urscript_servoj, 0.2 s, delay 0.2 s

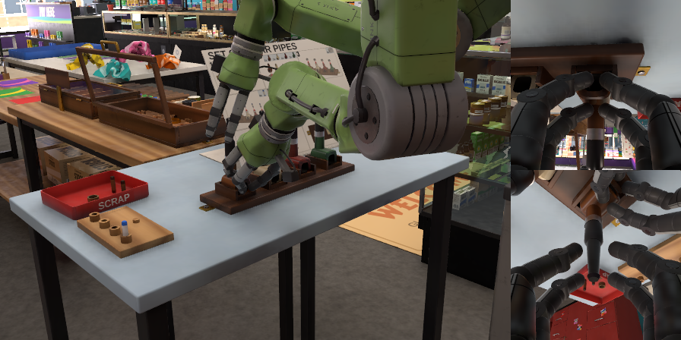R joints -33 0 37 72 150 108 44, 500 99 145, 24 25 -94, -71 70 0, 25, tips 18 -20 146, 18 20 146, -18 20 147, -18 -20 147. L joints -24 -25 9 107 148 62 97, 449 90 56, 65 -6 -76, 9 100 0, 5, tips 18 11 147, 18 -10 146, -18 -10 146, -18 11 146. Torso joints 833. Base. Camera -317 713 401, 72 -61 -32, -66 -75 -3
servoj([-0.5760, -0.0042, 0.6412, 1.2580, 2.6170, 1.8823, 0.7683]) # right
rq_move(205) # right
set_thumb([0.018, -0.020, 0.146]) # right
set_index([0.018, 0.020, 0.146]) # right
set_middle([-0.018, 0.020, 0.147]) # right
set_ring([-0.018, -0.020, 0.147]) # right
servoj([-0.4225, -0.4318, 0.1592, 1.8652, 2.5832, 1.0810, 1.6964]) # left
rq_move(245) # left
set_thumb([0.018, 0.011, 0.147]) # left
set_index([0.018, -0.010, 0.146]) # left
set_middle([-0.018, -0.010, 0.146]) # left
set_ring([-0.018, 0.011, 0.146]) # left
set_torso([0.833])
set_base([0.000, 0.000, 0.0000])

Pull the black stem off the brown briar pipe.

servoj([-0.5725, -0.0027, 0.6401, 1.2561, 2.6188, 1.8816, 0.7654]) # right
rq_move(214) # right
set_thumb([0.018, -0.016, 0.146]) # right
set_index([0.018, 0.016, 0.146]) # right
set_middle([-0.018, 0.015, 0.147]) # right
set_ring([-0.018, -0.015, 0.147]) # right
servoj([-0.4185, -0.4255, 0.1563, 1.8527, 2.5924, 1.0874, 1.6878]) # left
rq_move(244) # left
set_thumb([0.018, 0.010, 0.147]) # left
set_index([0.018, -0.011, 0.147]) # left
set_middle([-0.018, -0.012, 0.148]) # left
set_ring([-0.018, 0.011, 0.147]) # left
set_base([0.000, 0.000, 0.0001])
